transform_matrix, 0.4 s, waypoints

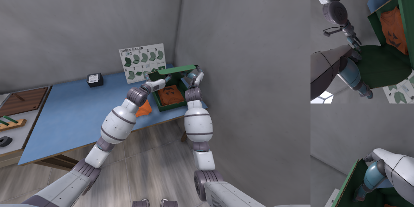R 863 -247 1030, 92 39 -2, 39 -92 0, 119, tips 21 -13 151, 30 132 153, 6 152 151. L 782 -12 1041, 100 4 -1, -4 100 0, 119, tips 22 14 151, 30 -130 154, 6 -130 154. Base. Head 0 50. Camera 184 0 1456, 64 0 -77, 0 -100 0
right matrix: 0.017 0.389 0.921 0.863 0.003 -0.921 0.389 -0.247 1.000 -0.004 -0.017 1.030; gripper: 0.119; thumb: 0.021 -0.013 0.151; index: 0.030 0.132 0.153; middle: 0.006 0.152 0.151
left matrix: -0.005 -0.041 0.999 0.782 0.005 0.999 0.041 -0.012 -1.000 0.005 -0.005 1.041; gripper: 0.119; thumb: 0.022 0.014 0.151; index: 0.030 -0.130 0.154; middle: 0.006 -0.130 0.154
base: 0.000 0.000 0.000
head: 0.001 0.874

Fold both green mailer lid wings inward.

right matrix: 0.017 0.355 0.935 0.858 0.010 -0.935 0.355 -0.243 1.000 0.004 -0.020 1.027; thumb: 0.021 -0.014 0.151; index: 0.030 0.130 0.153; middle: 0.006 0.151 0.151
left matrix: -0.004 -0.086 0.996 0.780 0.005 0.996 0.086 -0.017 -1.000 0.006 -0.004 1.037; gripper: 0.112; thumb: 0.022 0.011 0.152
